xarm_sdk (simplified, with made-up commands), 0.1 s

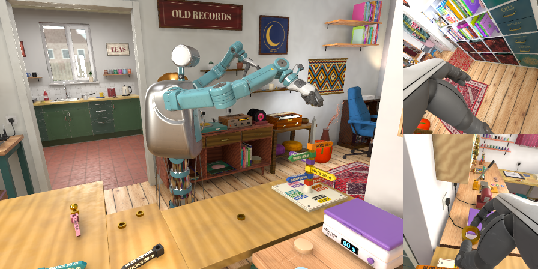R 673 -374 399, 53 14 -84, 26 -97 0, 15, tips 17 25 106, 17 66 108, 7 45 65. L 468 229 495, 0 0 -100, -100 0 0, 96, tips 15 12 123, 21 -106 124, 4 -106 125. Base. Camera 318 -1387 559, -12 96 -26, 99 11 -3
right.set_servo_cartesian([673.5, -373.7, 398.8, -179.8, -33.0, 15.0])
right.set_gripper_position(136)
right.move_thumb(16.9, 24.9, 106.0)
right.move_index(17.4, 65.9, 107.6)
right.move_middle(6.7, 44.6, 65.5)
left.set_servo_cartesian([468.2, 229.0, 494.8, 179.9, 0.0, -90.0])
left.set_gripper_position(850)
left.move_thumb(15.2, 12.0, 123.1)
left.move_index(21.2, -105.7, 124.2)
left.move_middle(4.1, -106.2, 125.3)
base.move(0.0, 0.0, 0.0)

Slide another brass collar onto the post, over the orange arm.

right.set_servo_cartesian([674.0, -370.6, 392.8, -179.8, -33.0, 15.0])
right.set_gripper_position(114)
right.move_thumb(16.9, 25.7, 105.4)
right.move_index(18.4, 62.8, 106.3)
right.move_middle(6.7, 44.5, 65.6)
base.move(0.1, 0.2, 0.0)
